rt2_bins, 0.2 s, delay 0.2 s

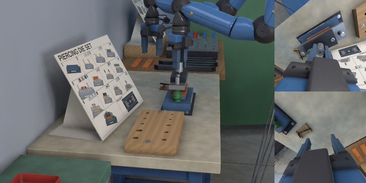R 600 -241 157, 0 0 -100, 78 -62 0, 70. L 489 25 155, 0 0 -100, 73 68 0, 26. Base. Camera 575 1604 513, 5 -96 -28, -100 -5 -1

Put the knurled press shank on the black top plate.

0 128 128 128 128 128 128 65 128 128 128 128 128 128 254 128 128 128
